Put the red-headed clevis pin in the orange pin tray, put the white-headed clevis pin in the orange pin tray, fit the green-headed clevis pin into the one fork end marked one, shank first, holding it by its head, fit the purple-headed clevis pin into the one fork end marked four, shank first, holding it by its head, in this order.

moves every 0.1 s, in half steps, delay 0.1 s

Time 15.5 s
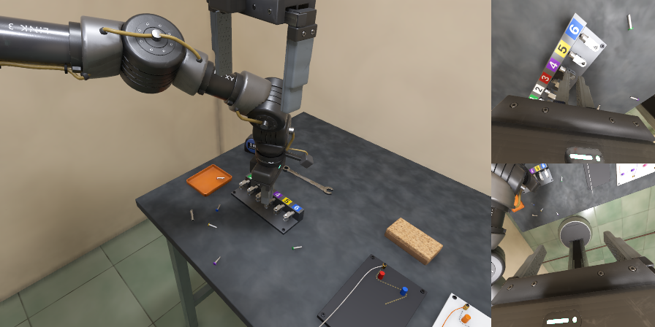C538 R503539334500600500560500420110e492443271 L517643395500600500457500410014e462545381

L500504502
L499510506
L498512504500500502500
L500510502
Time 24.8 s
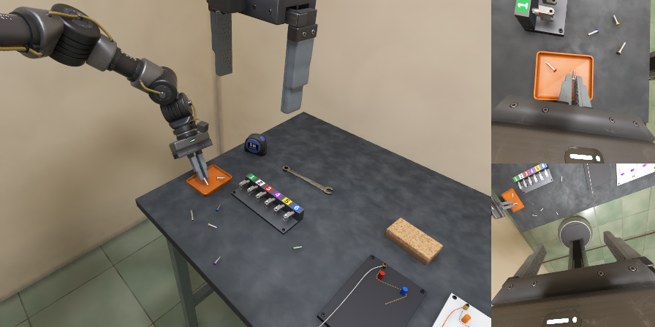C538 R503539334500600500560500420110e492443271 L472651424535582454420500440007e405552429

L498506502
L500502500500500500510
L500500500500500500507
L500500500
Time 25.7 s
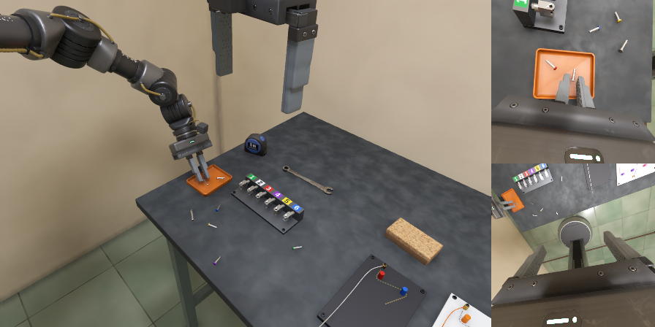C538 R503539334500600500560500420110e492443271 L472652425535582454420500440014e405551429

L527450473509504495500
L546454453515508492500
L562468441520510488500e518474500
L573482432524512485500e533484494
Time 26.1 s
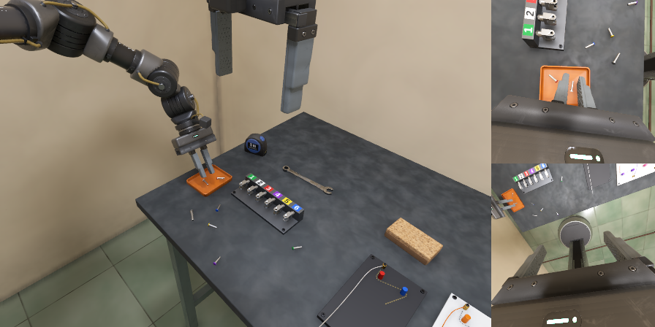C538 R503539334500600500560500420110e492443271 L479642418537583459418508443017e405545431

L575492430524514485500
L575496432526514487500
L565496443528514487500
L550496454530520485500
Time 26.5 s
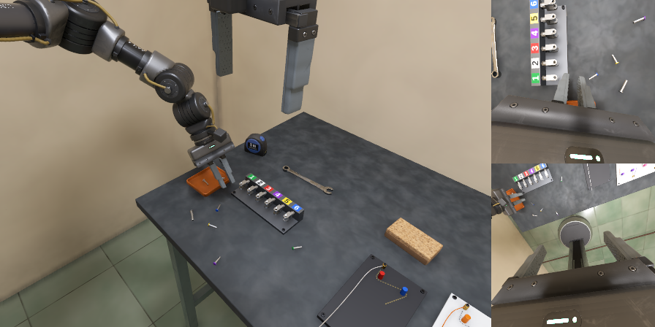C538 R504539334500600500560500420110e492443271 L495641404542586471415526455017e416544427

L529496473537548480500
L509498491545578477500e529472491
L500500500549594474500e519476496
L500500502549596474500e506488499
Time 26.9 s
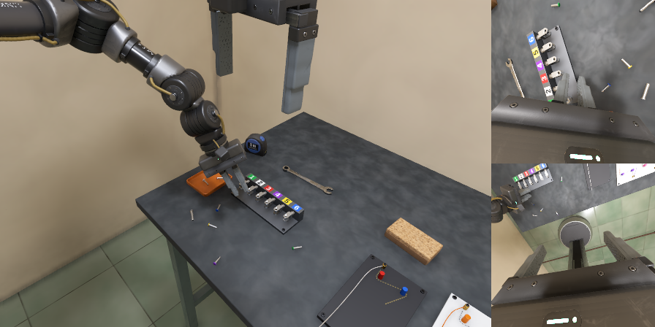C538 R503539334500600500560500420110e492443271 L500640399545587478411546503017e421540425

L498500502549596476500e500498500
L502500498547592475500
L514502484540564483500e513506492
L532500466532532488500e526508483
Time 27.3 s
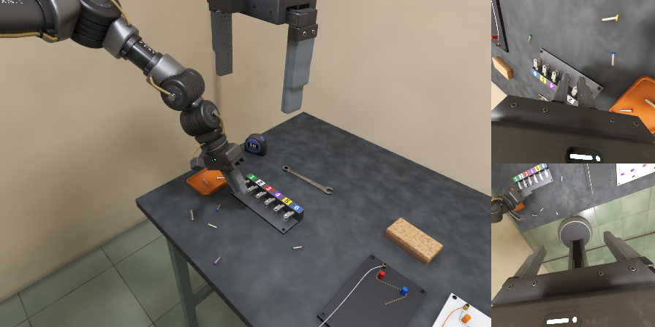C538 R503539334500600500560500420110e492443271 L500641399545586478446546570017e423540424

L549500445527516491500e552506468
L564500433527514491500e572500452
L569500428527514491500e580502441
L569502428529512493500
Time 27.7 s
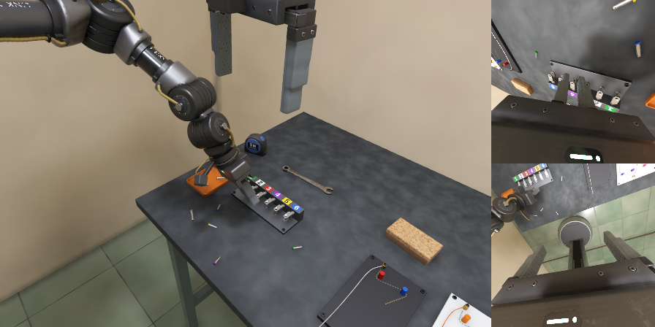C538 R503539334500600500560500420110e492443271 L512641387549587489459534585017e436541415

L567506426529512493500
L567508428529514493500
L560518437531514496500
L551530444531514496500e552540416
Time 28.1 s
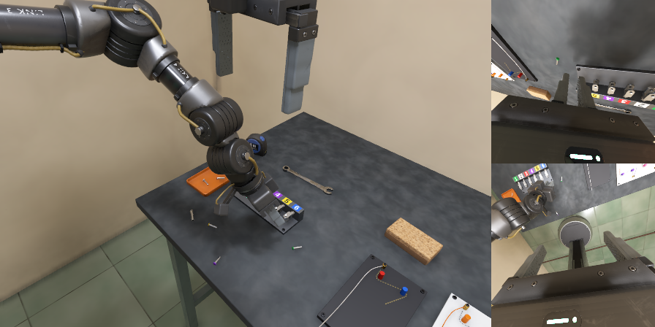C538 R503539334500600500560500420110e492443271 L526642372552585502470516594017e452544397

L533536464525510497500e530544437
L517536480518508498500
L504524497510504499500
L498514500504502498500
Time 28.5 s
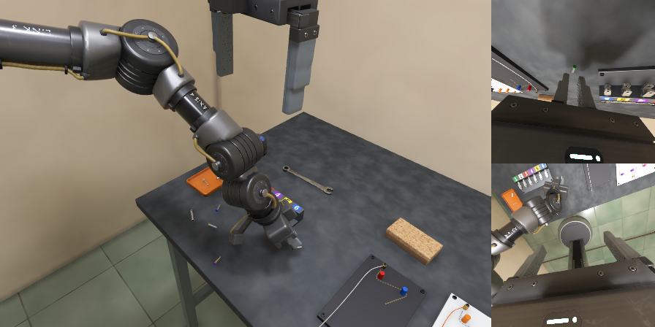C538 R504539334500600500560500420110e492443271 L532650365554583512477501597017e457551387

hold
hold
hold
hold
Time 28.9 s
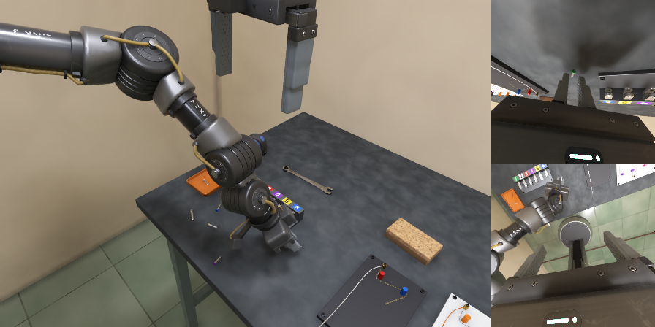C538 R503539334500600500560500420110e492443271 L532651365554583513477500597017e457551387

hold
hold
L502506498500498500500
L504512497
L502514496
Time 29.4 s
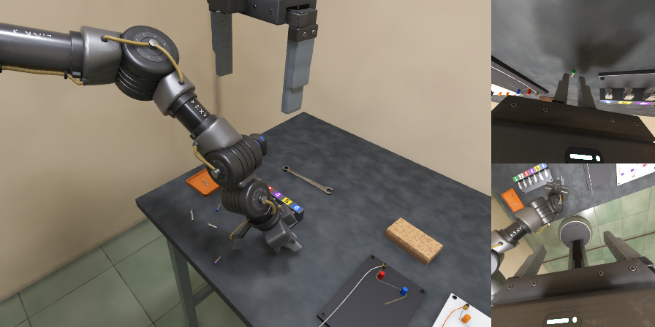C538 R503539334500600500560500420110e492443271 L532651365554583513476500597017e457553386

L500512500e494516501
L500510500e492520503
L500508502e492518503
hold
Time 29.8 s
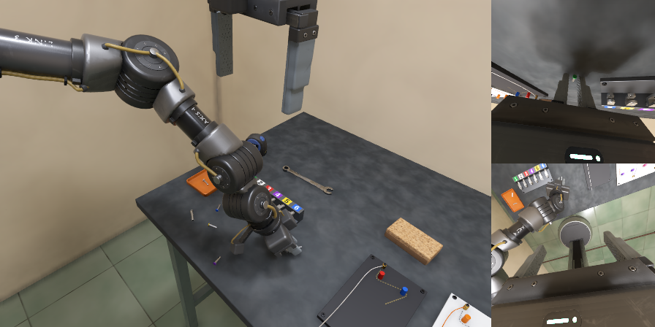C538 R503539334500600500560500420110e492443271 L533654365554583513476500597017e456556386

hold
hold
L500502500500500500483
hold
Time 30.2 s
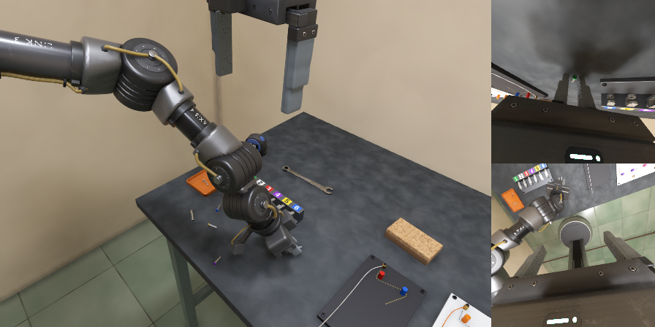C538 R503539334500600500560500420110e492443271 L532654365554583513476500597017e456556386

hold
hold
hold
hold
hold
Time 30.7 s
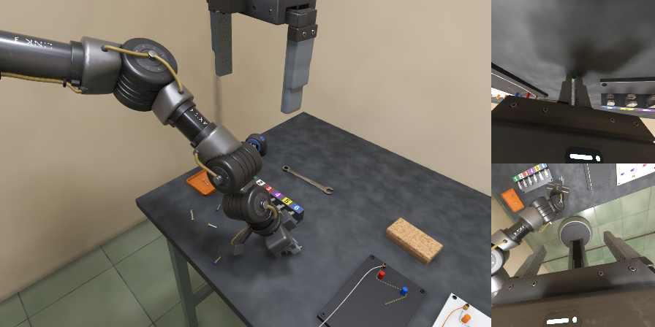C538 R503539334500600500560500420110e492443271 L532654365554583513476500597007e456556386

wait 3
L500480502498498500500
L498458504496496500500
L492432513493492495500
L479422526487486490500
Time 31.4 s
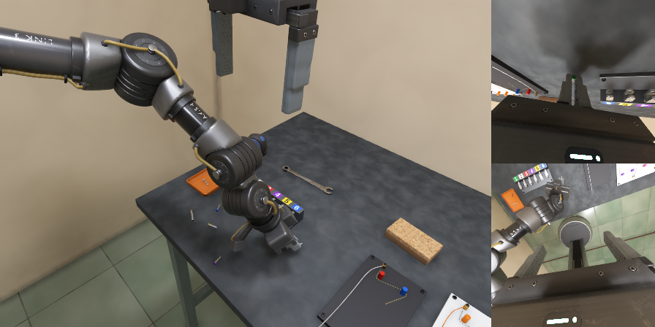C538 R504539334500600500560500420110e492443271 L532648366555583513474502597007e454551391

L464428548481482488500
L452446565478480485500
L452472565476480485500
L461490556472474484500
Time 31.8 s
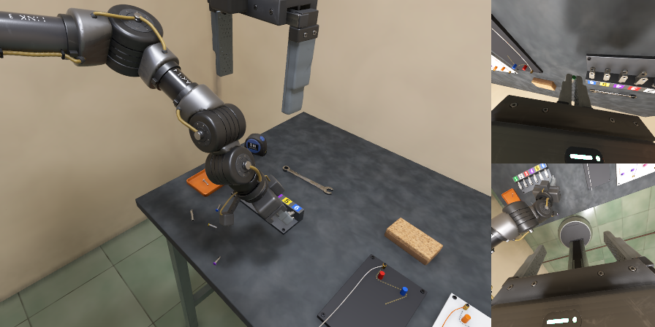C538 R503539334500600500560500420110e492443271 L524635376561579510463517591007e441546409

L476498533457452487500e443526541
L493498509439430491500
L500500498429418491500
L500502500429414491500
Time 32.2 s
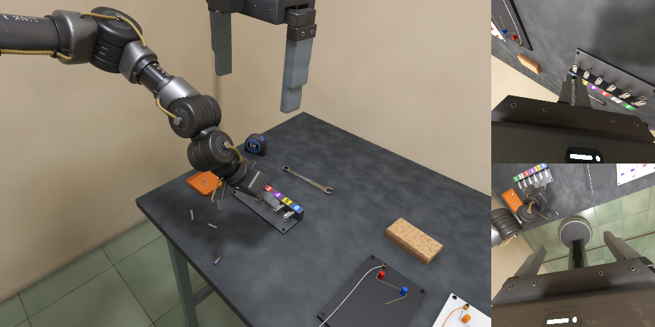C538 R503539334500600500560500420110e492443271 L520634382564576507435549558007e431554415

L500502500429414491500
L500500502429414491500e473550493
L500500500429416491500
L500500498429416491500
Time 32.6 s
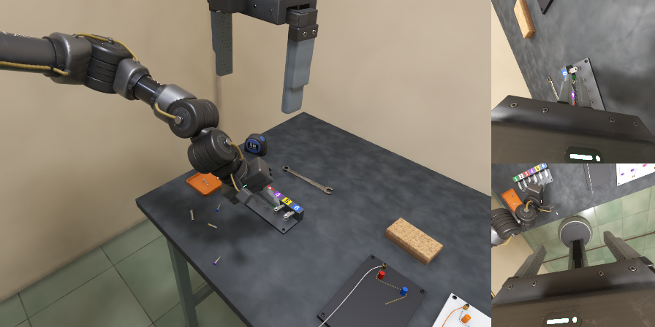C538 R503539334500600500560500420110e492443271 L520634382565576507426565480007e424565414

L500500498429414491500
L498500504431418492500
L488502519449444490500e460534501
L475504539467468488500
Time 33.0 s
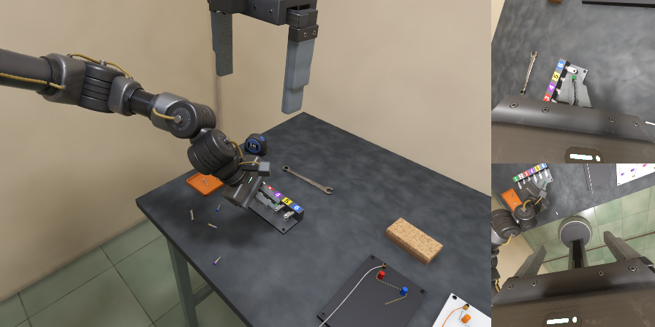C538 R504539334500600500560500420110e492443271 L520634382565576507461541417007e418576411

L461504558475480487500
L451504573475482487500
L446506580473482487500
L446506582473484487500
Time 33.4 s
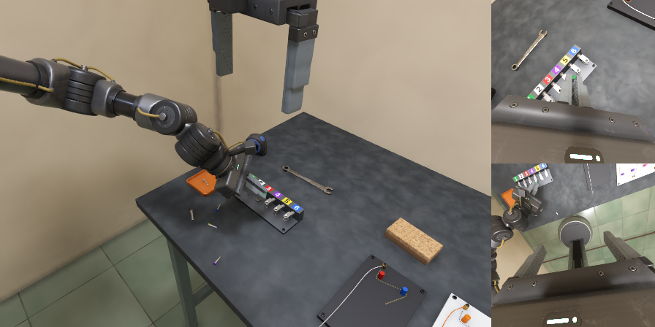C538 R503539334500600500560500420110e492443271 L511635395570571504479526406007e400578418

L451508575475484487500e423494521
L458510567473482487500
L470514549477486489500
L478518532481490492500
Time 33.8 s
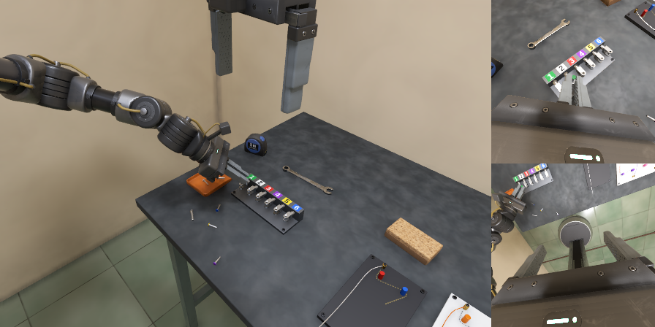C538 R503539334500600500560500420110e492443271 L501637410576565500492509401007e386578420

L490512515489494495500
L498510504
L502506498
L500506498
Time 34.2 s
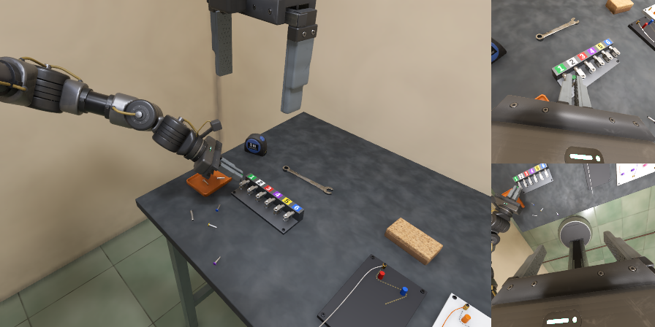C538 R503539334500600500560500420110e492443271 L500640413578562498496502400007e385579420

hold
hold
hold
hold
hold
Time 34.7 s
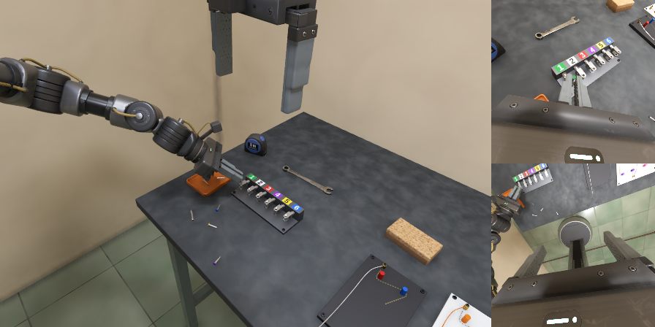C538 R503539334500600500560500420110e492443271 L499640413578562498496502400007e385579420

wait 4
L500502500
L500504500
L500506500
L500506500
L500506500
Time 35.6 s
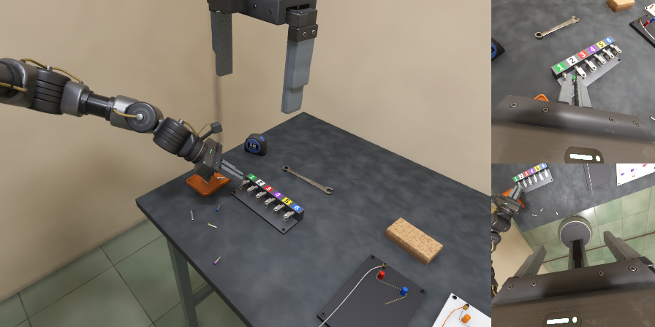C538 R503539334500600500560500420110e492443271 L500641413578562498496502400007e385580419

L498506500
hold
hold
hold
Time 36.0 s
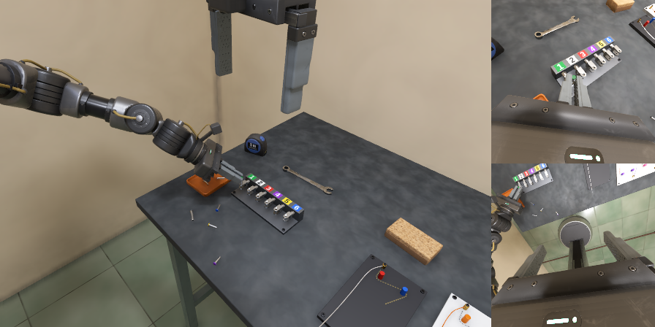C538 R503539334500600500560500420110e492443271 L499641413579561498496502400007e385580419

L500500500
L500496500
L502492502
L502490502
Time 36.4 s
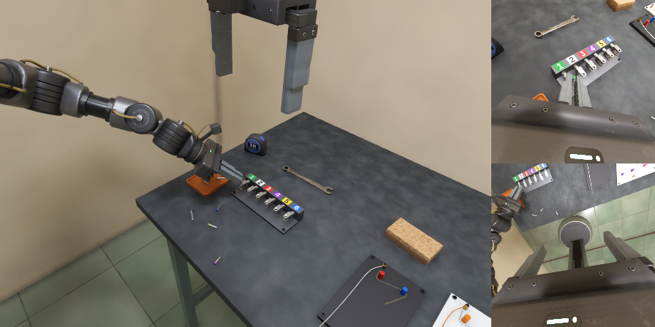C538 R503539334500600500560500420110e492443271 L499641413578562498496502400007e385579419

hold
L498500498
hold
hold
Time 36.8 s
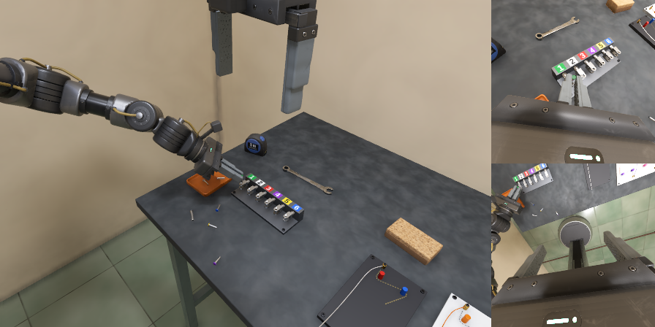C538 R503539334500600500560500420110e492443271 L499640413578562498496502400007e384579420

hold
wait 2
L498502500
L498504500
L498506500
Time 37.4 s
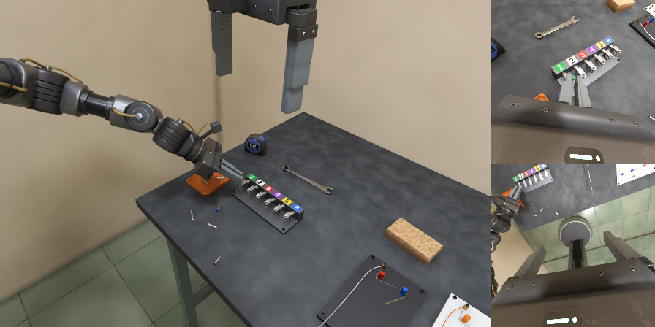C538 R503539334500600500560500420110e492443271 L499641413578562498496502400007e384579419

L500506500
L500506500
L500506500
L500504500
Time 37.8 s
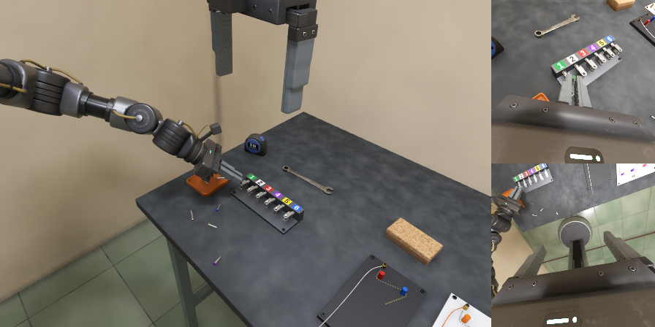C538 R503539334500600500560500420110e492443271 L499642413578562498496502400007e384580419

hold
hold
L500502500
L502506500
L502510500
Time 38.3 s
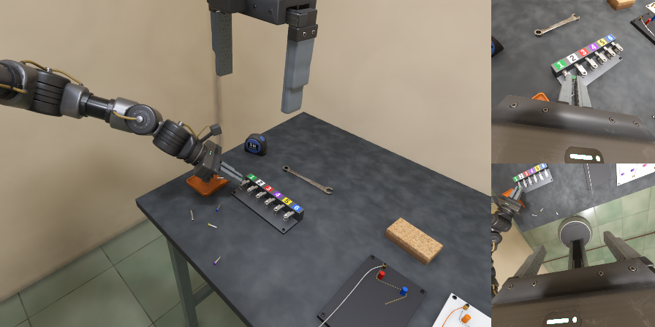C538 R503539334500600500560500420110e492443271 L499643413578562498496502400007e385580419

L500510500502498504500
L500508500500498516500
L500506500501500528500
L498504500502502536500
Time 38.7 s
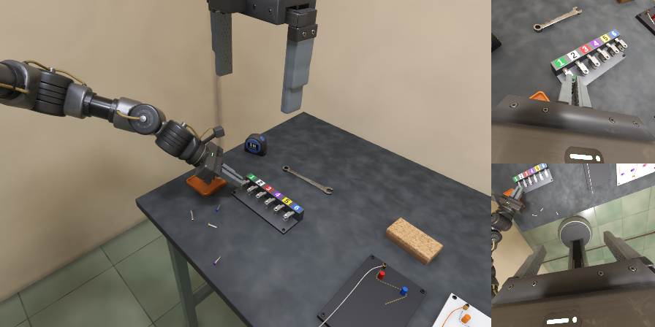C538 R503539334500600500560500420110e492443271 L499645413572570499496502400007e389579419

L498504500501500538500
L498504500501500538500
L498502500501500538500
L498502500501500538500
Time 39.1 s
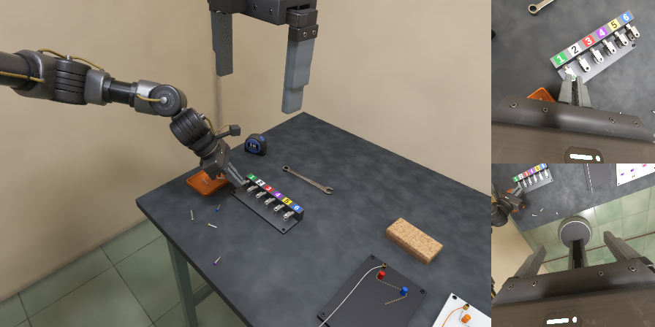C538 R503539334500600500560500420110e492443271 L499645413550586499495502400007e403572420

L500502500501500538500
L500500500501500538500
L500500500501500538500
L500500502504500537500
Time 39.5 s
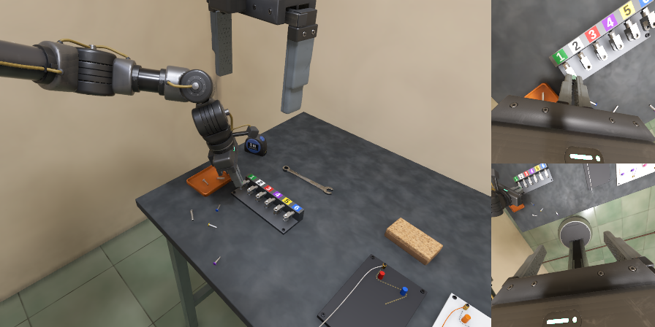C538 R503539334500600500560500420110e492443271 L498646413525597500495501400007e422565415

L500500502504500535500
L500500500501500522500
L500502500
hold
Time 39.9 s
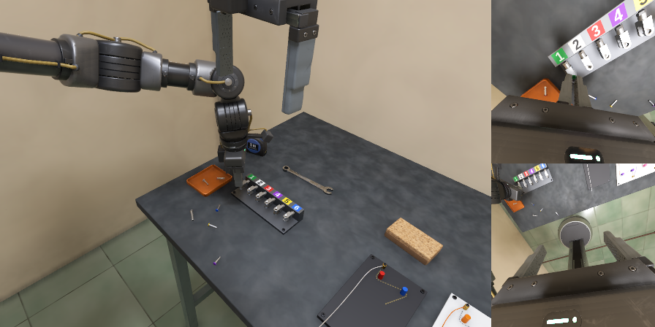C538 R504539334500600500560500420110e492443271 L498646413508600501495501400007e435561409

L500502502500500498510
L500502502500500498507
hold
hold
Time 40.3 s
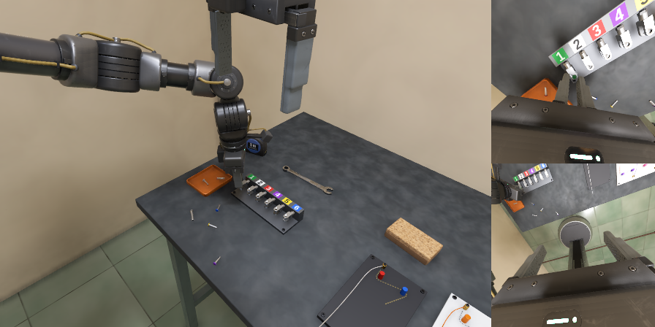C538 R503539334500600500560500420110e492443271 L498646414509600501495501400014e434561409

hold
hold
L497486488502502500503
L495472473504504500500e492482515
L490470450508512497500e487472525
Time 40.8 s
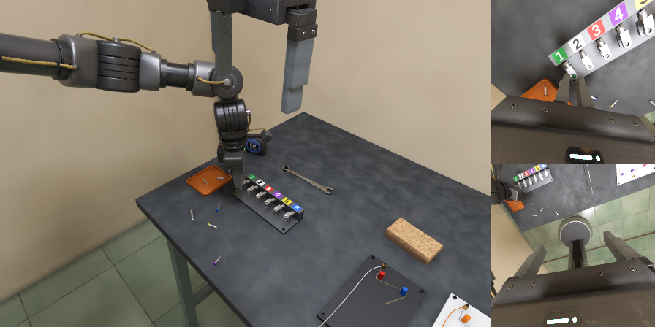C538 R503539334500600500560500420110e492443271 L498644412509600502494502400017e434560410

L485478428515520496500e492472519
L480490415519524496500e507472507
L484498417521526496500e525466495
L488500432521528496500e534468486
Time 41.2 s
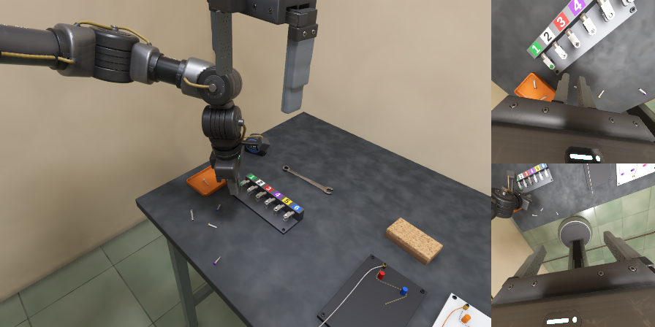C538 R503539334500600500560500420110e492443271 L495640397513598512480514403017e435553412

L494500447522534499500e539468478
L497500473521560509500e534464482
L497500492518588518500e523464491
L498500500517604524500e517466496
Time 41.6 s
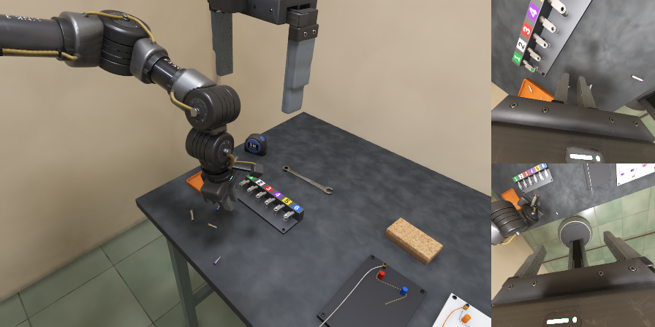C538 R504539334500600500560500420110e492443271 L494641388517596522447527420017e441546409

L498500500517608524500
L500498500517608524500
L500498496519604522500
L497500477520574515500
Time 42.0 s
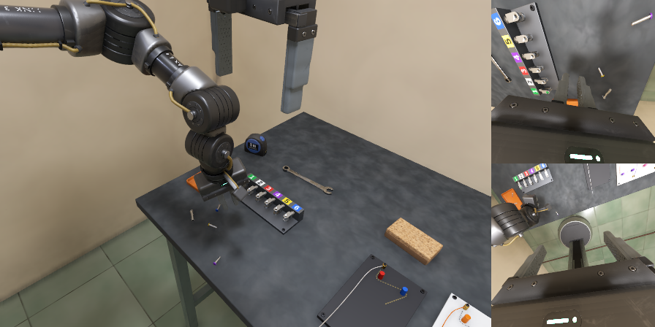C538 R503539334500600500560500420110e492443271 L493641388516596521403520485017e445540408

L491500457521542507500
L484502432522526503500
L480504415524526501500e560508421
L477508407524526501500e564512403
